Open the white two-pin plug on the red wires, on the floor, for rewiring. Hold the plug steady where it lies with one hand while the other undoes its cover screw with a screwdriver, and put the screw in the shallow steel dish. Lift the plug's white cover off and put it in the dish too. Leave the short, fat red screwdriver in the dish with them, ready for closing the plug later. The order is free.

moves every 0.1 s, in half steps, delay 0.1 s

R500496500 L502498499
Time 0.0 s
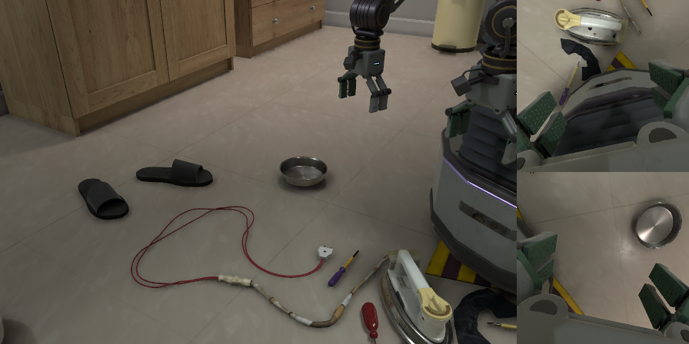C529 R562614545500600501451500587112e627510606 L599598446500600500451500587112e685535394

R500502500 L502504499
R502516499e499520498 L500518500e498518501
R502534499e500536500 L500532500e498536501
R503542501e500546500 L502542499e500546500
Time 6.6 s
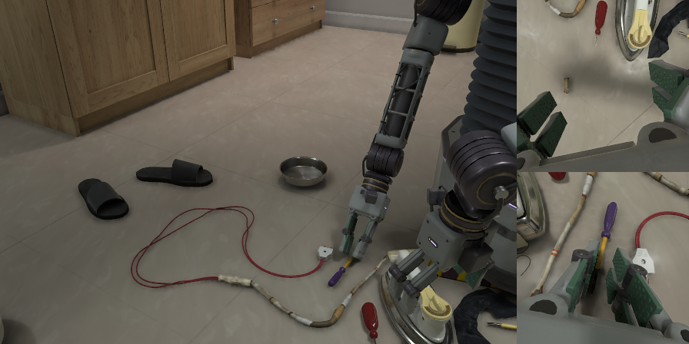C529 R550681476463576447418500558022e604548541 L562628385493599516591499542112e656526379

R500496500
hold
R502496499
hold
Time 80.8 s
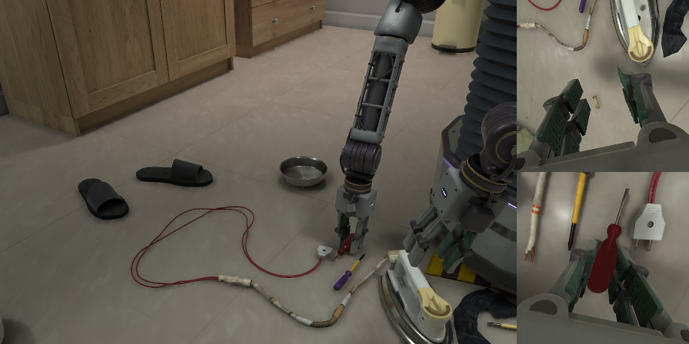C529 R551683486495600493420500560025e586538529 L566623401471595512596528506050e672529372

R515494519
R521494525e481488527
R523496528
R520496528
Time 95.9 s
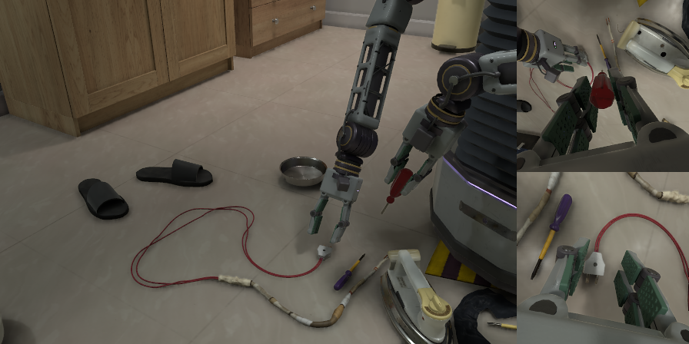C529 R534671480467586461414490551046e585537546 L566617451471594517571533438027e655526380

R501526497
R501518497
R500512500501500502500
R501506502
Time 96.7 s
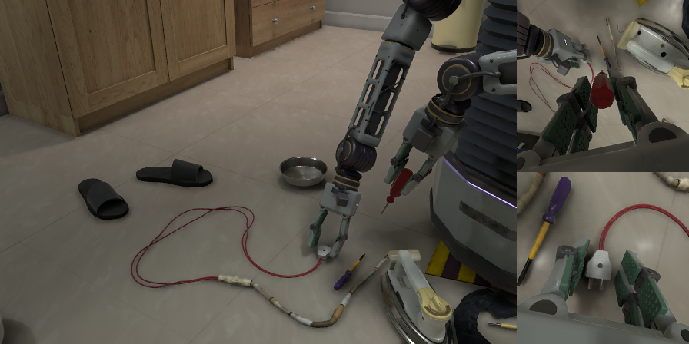C529 R534681480467586461414490550046e593542528 L566617451471594517571533438027e655526380

hold
R501494502500500500483
hold
hold
hold
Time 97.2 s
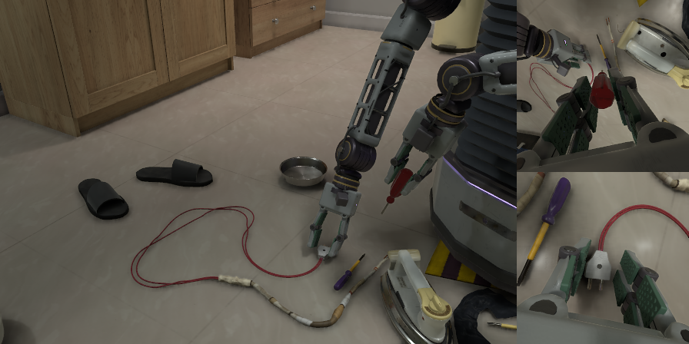C529 R534680480467586461414490550043e593542529 L566617451471594517571533438027e655526380

R503496501
hold
R503496501500500500494
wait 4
R508496502500502500500
R515496505497506499500
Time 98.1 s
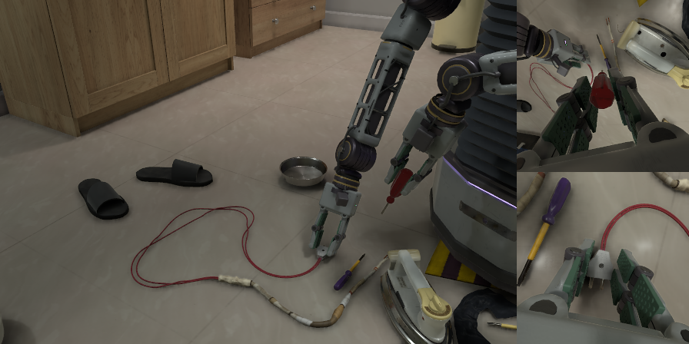C529 R534680480467586461414490550034e593542529 L566617451471594517571533438027e655526380

R521494509495514496500
R528492512496518493500
R529492514494520494500
R529494514495522496500
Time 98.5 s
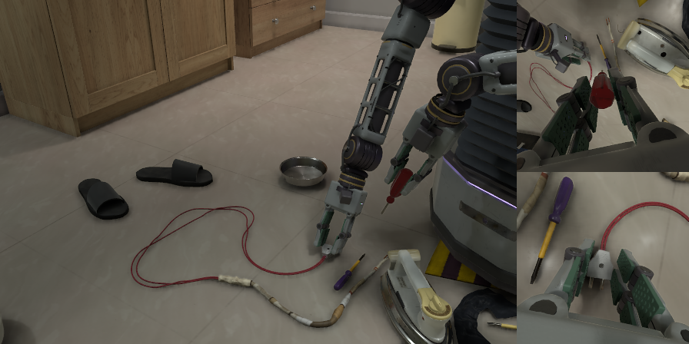C529 R538680481466586463419493558034e593543538 L566617451471594517571533438027e655526380

R526498513495522496500
R523500512495520496500
R520500511496516498500
R514500508499510498500e510504506
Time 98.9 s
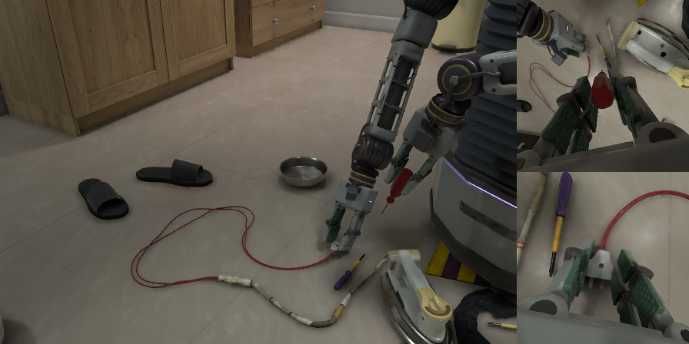C529 R543680484464586465428498569034e600545546 L566617451471594517571533438027e655526380

hold
hold
hold
R500496500500500500500
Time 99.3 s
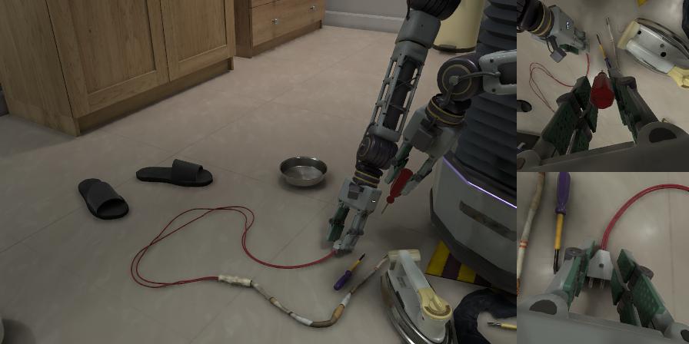C529 R545680485463586466432499573034e601546548 L566617451471594517571533438027e655526380

hold
hold
hold
R502496499500500500511
hold
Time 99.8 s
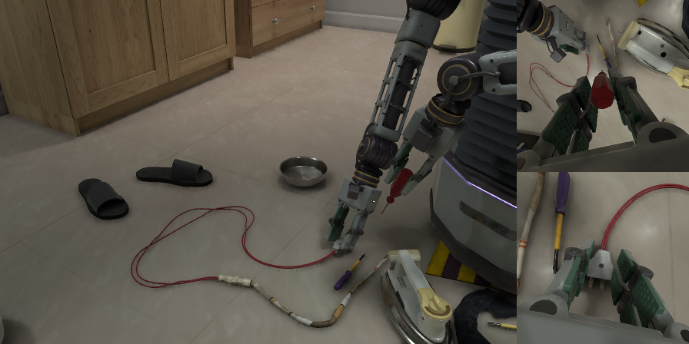C529 R545680485463586466432499573034e601546548 L566617451471594517571533438027e655526380

hold
R500498500
hold
hold
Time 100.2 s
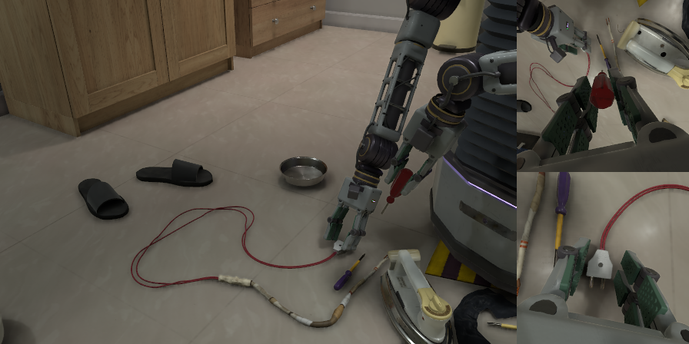C529 R545680485463587466432499574045e601546548 L566617451471594517571533438027e655526380

hold
R502498499498500504500
R504498500492500507500
R504498500491500508500
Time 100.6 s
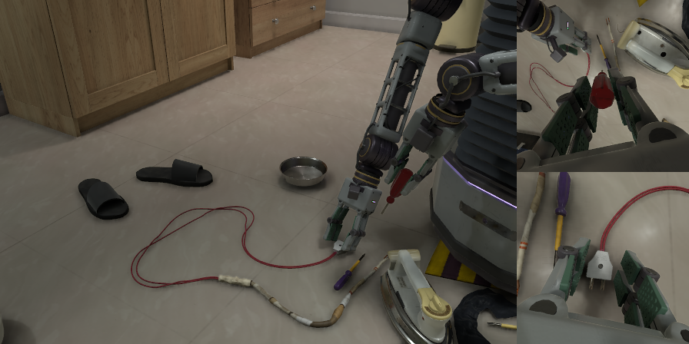C529 R545680485462585465432500573045e602546547 L566618451471594517571533438027e655526380

R500496500492500509500
R498494497490500510500
R502494499492500509500
R501494502492502509500
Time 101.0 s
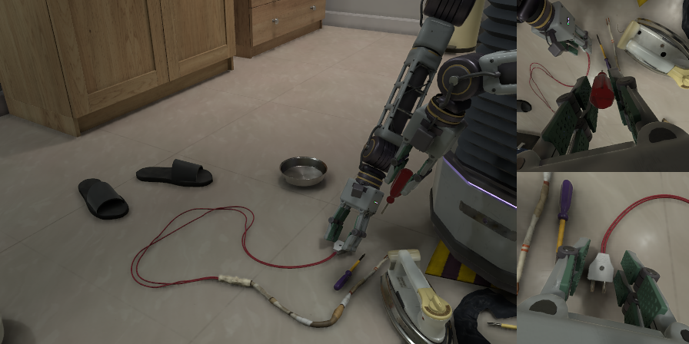C529 R545680485456580459432501573045e611549546 L566617451471594517571533438027e655526380

R501496502491502512500
R501496502491500512500
R501496502492500509500
R498494501492502509500
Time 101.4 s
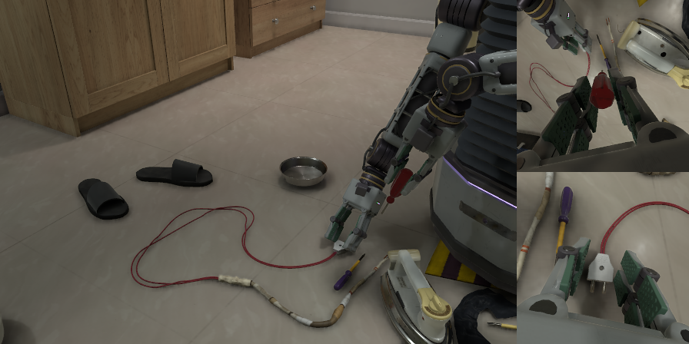C529 R545680485451574454432500573045e618552540 L566617451471594517571533438027e655526380

R502496499492502509500
hold
hold
R498494501
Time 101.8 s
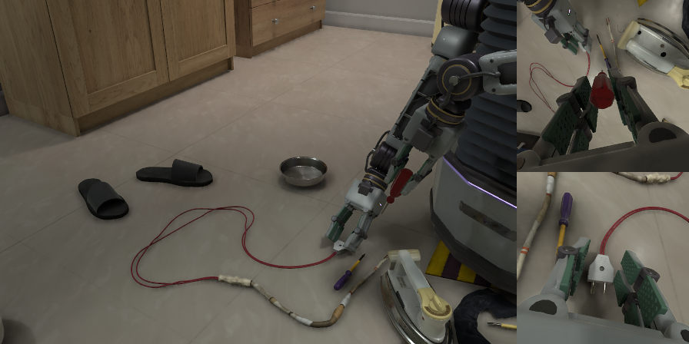C529 R546680485447570451433501574045e619552536 L566617451471594517571533438027e655526380

hold
hold
hold
R500500500500498500500
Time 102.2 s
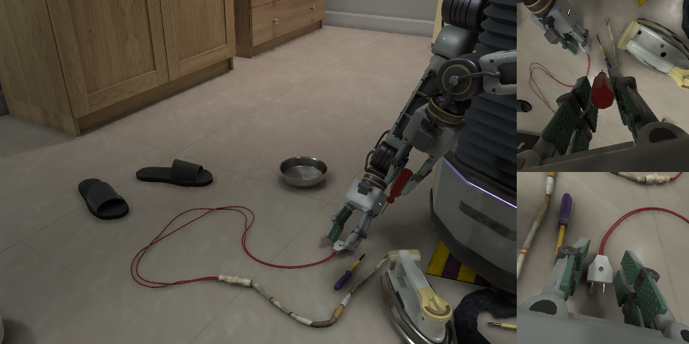C529 R546680485447570452433500574045e620552536 L566617451471594517571533438027e655526380

R498502501501496502500
R497502499
R500504500500496500500
R498504501500496500500
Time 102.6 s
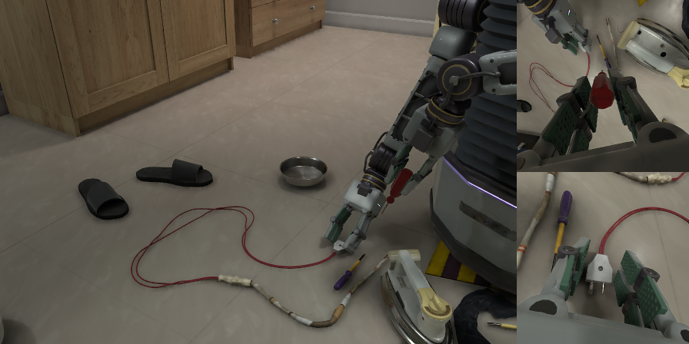C529 R546681486448569451431500573045e617551534 L566618451471594517571533438027e655526380

R500496500500500500500
hold
hold
hold
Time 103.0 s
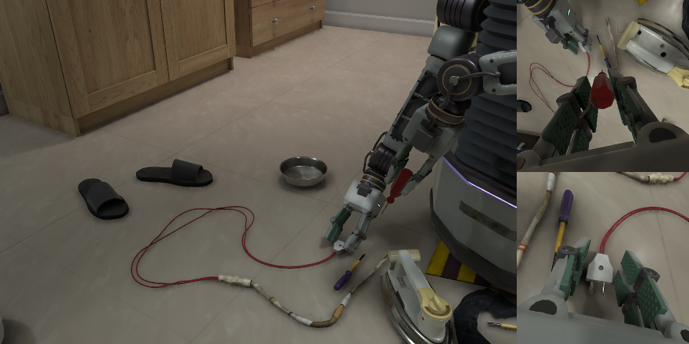C529 R546681486448570450431500572045e616551533 L566618451471594517571533438027e655526380

hold
hold
R500494500500498500500
R500492500500496500500
R500492500
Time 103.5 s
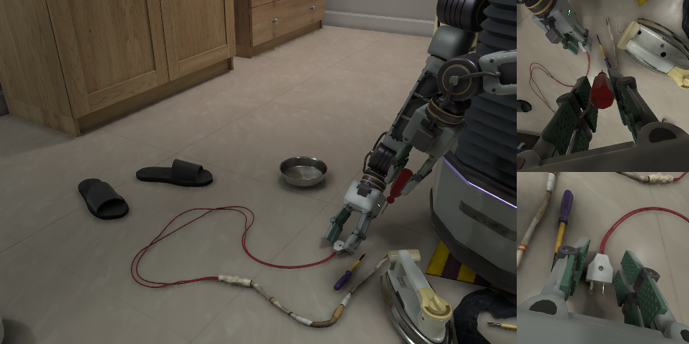C529 R545681485448570450430500572045e616551534 L566618451471594517571533438027e655526380

hold
hold
hold
R500496500500500500460
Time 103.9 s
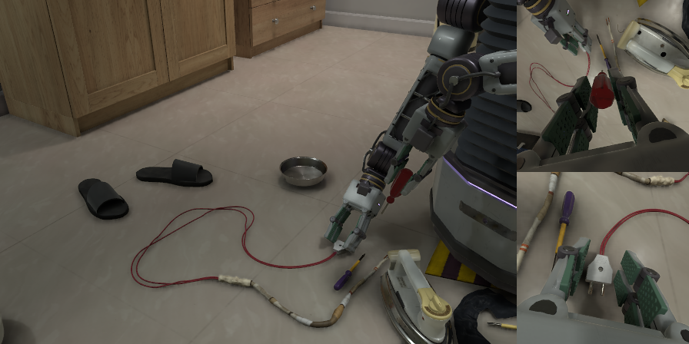C529 R545680485449570449430500571045e617551535 L566617451471594517571533438027e655526380

R500496500500500500460
R500496500498500501460
hold
R502496499500500500500
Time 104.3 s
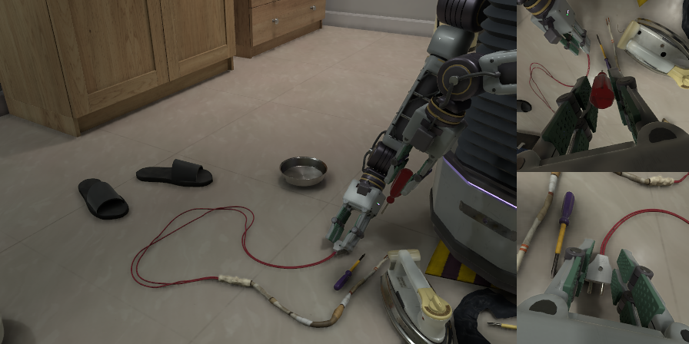C529 R545680485449569449430500571034e616551535 L566617451471594517571533438027e655526380

hold
hold
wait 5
Re490498503
hold
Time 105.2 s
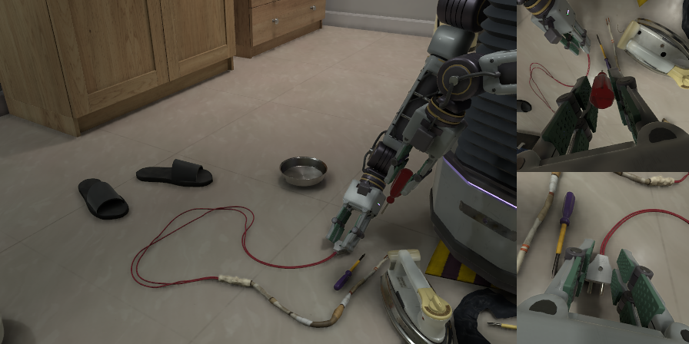C529 R545680485449569449430500571033e617551535 L566617451471594517571533438027e655526380

R501498502
Re491498505
hold
hold
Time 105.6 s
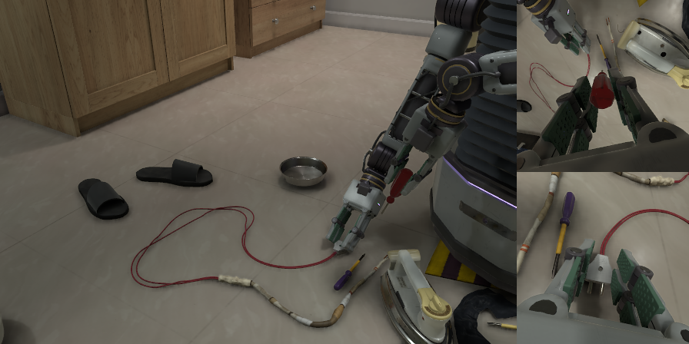C529 R545680485449569449430500571033e615551536 L566617451471594517571533438027e655526380

Re488496502
hold
hold
R501494502
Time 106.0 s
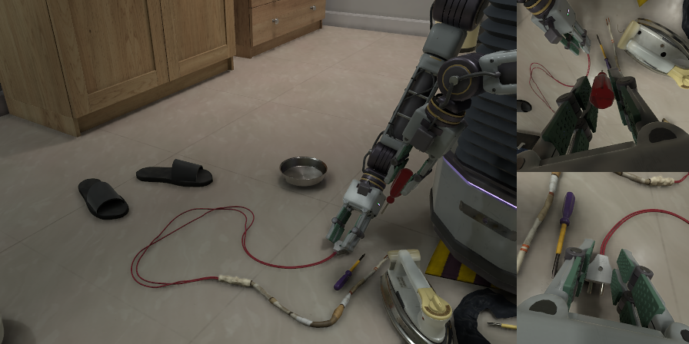C529 R545680485449569449430500571033e614551538 L566617451471594517571533438027e655526380

R501488502
R501478497501500502500
R500468493502500503500 L500498500
R503462485506498510500 L493506508
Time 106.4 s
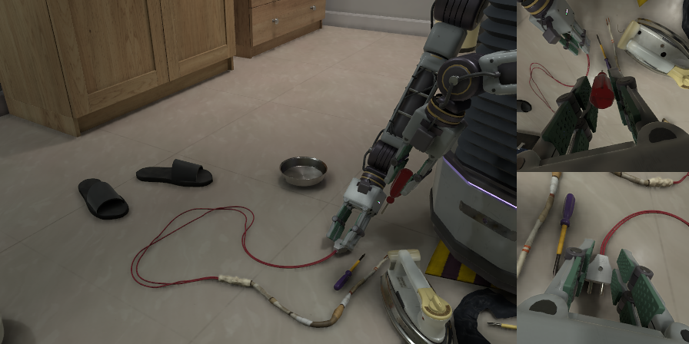C529 R545679485449570450430500571033e617551542 L566618451471594517571533438027e655526380

R502460476508496518500 L484518521501500502500
R498458469511494524500 L471536537502500503500
R497456467516494528500 L459550553
R499456466517494530500 L457556557500500504500
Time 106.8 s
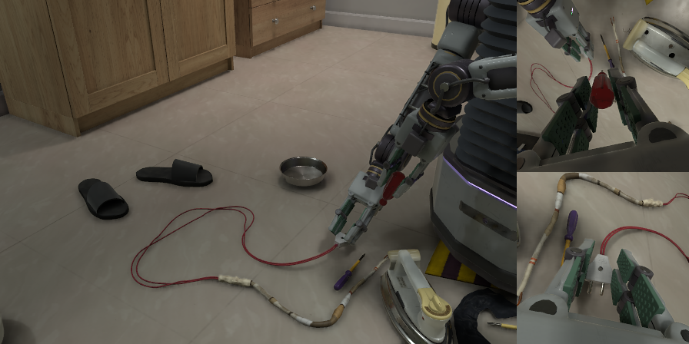C529 R545671481443567452428487568033e628553544 L563622455470594518571534439027e652528386

R501462469518496527500 L460556551501500506500
R500470477512496521500 L469550534
R500478484508498514500e522498474 L480540521
R500486493e507498489 L487528510
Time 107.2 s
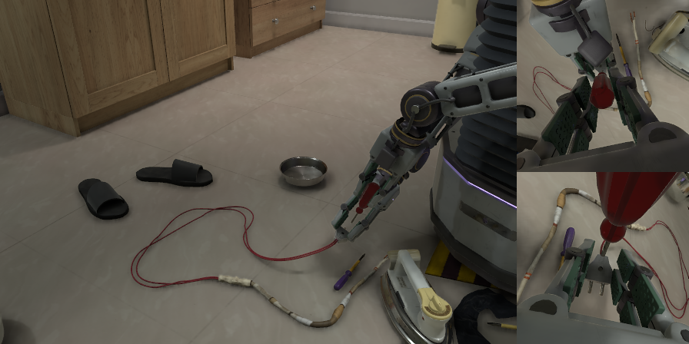C529 R545663475433561457429467562033e641553534 L554635466468593519570536439027e645532405

Re501500495 L493518504
hold
R501498497501500502500 L500500500
hold
